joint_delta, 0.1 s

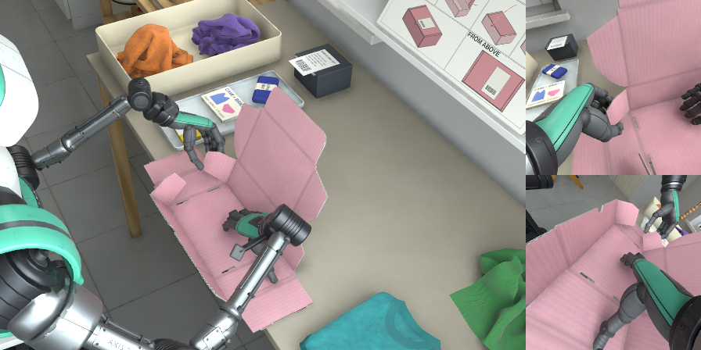R joints 41 26 -32 87 72 -86 -65, 494 -91 777, 1 2 -100, -9 100 2, 96, tips 15 -37 105, 21 130 107, 4 130 108, -13 131 104, -30 124 84. L joints 17 17 -4 114 30 -78 29, 524 160 832, 1 -46 -89, -99 -9 4, 30, tips 15 -24 124, 20 -71 126, 4 -69 125, -12 -70 122, -28 -71 109. Torso joints 219. Base. Camera 80 -850 1871, 36 61 -70, 87 -50 1

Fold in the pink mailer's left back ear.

R505498483490481494503500t500501501i500500500m503483508r500500500l500500499 L464466438573358516582499t500501501i501501500m500500500r500501500l500500500 B500500500
